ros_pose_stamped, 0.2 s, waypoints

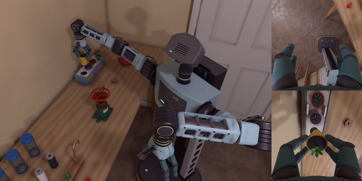R 278 -742 1064, 0 0 -100, -70 71 0, 42, tips 18 -29 131, 19 29 131, -19 29 131, -19 -29 131. L 403 251 1195, 0 0 -100, 0 -100 0, 112, tips 19 66 131, 19 -66 131, -19 -66 131, -19 66 131. Base. Camera 694 527 1890, -42 -61 -67, -83 56 1
right_pose: {position: {x: 0.2781, y: -0.7423, z: 1.0643}, orientation: {x: -0.378, y: 0.926, z: 0.001, w: 0.002}}
right_gripper: {position: 0.0417}
right_thumb: {thumb_x: 0.0183, thumb_y: -0.0292, thumb_z: 0.1310}
right_index: {index_x: 0.0186, index_y: 0.0288, index_z: 0.1309}
right_middle: {middle_x: -0.0186, middle_y: 0.0293, middle_z: 0.1310}
right_ring: {ring_x: -0.0186, ring_y: -0.0289, ring_z: 0.1310}
left_pose: {position: {x: 0.4025, y: 0.2510, z: 1.1953}, orientation: {x: -1.000, y: 0.000, z: 0.001, w: 0.000}}
left_gripper: {position: 0.1117}
left_thumb: {thumb_x: 0.0186, thumb_y: 0.0661, thumb_z: 0.1310}
left_index: {index_x: 0.0186, index_y: -0.0661, index_z: 0.1310}
left_middle: {middle_x: -0.0186, middle_y: -0.0661, middle_z: 0.1310}
left_ring: {ring_x: -0.0186, ring_y: 0.0661, ring_z: 0.1310}
base: {forward: 0.0000, left: 0.0000, turn_left: 0.000}

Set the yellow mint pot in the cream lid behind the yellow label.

right_pose: {position: {x: 0.2904, y: -0.7425, z: 1.0335}, orientation: {x: -0.378, y: 0.926, z: 0.001, w: 0.002}}
right_gripper: {position: 0.0268}
right_thumb: {thumb_x: 0.0182, thumb_y: -0.0218, thumb_z: 0.1296}
right_index: {index_x: 0.0186, index_y: 0.0165, index_z: 0.1281}
right_middle: {middle_x: -0.0186, middle_y: 0.0163, middle_z: 0.1281}
right_ring: {ring_x: -0.0186, ring_y: -0.0166, ring_z: 0.1282}
left_pose: {position: {x: 0.4024, y: 0.2511, z: 1.1953}, orientation: {x: -1.000, y: 0.000, z: 0.001, w: 0.000}}
base: {forward: -0.0001, left: 0.0000, turn_left: 0.000}
